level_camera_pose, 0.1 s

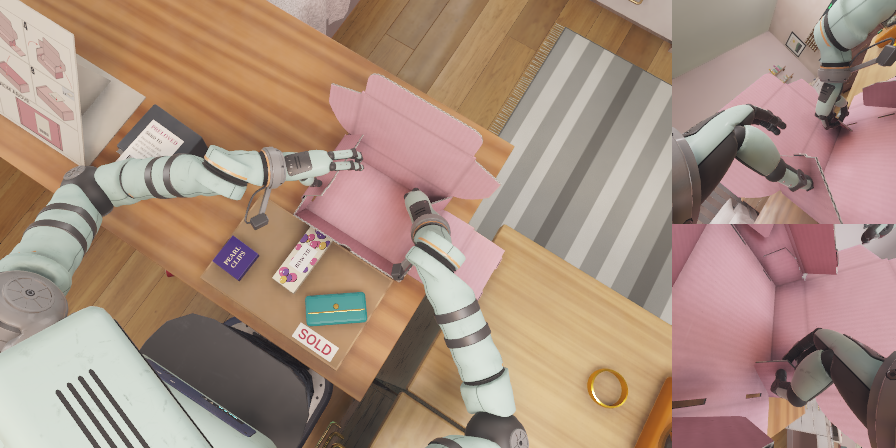R 190 937 274, 35 91 22, -36 -9 93, 0, tips 14 31 90, 16 42 91, 5 38 52. L 24 833 306, 52 84 14, -81 54 -22, 72, tips 12 4 104, 18 -80 105, 4 -81 105. Base. Camera 976, 2 97 25, 100 -2 0
R547734319535591522464491593000t500500500i500500500m500500500 L506708326552584514419554478072t500500500i500500500m500500500 B500500500

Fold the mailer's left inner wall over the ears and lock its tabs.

R547735318535591522464492593000t505517489i504484487 L508711326547586520420551468074t502501500
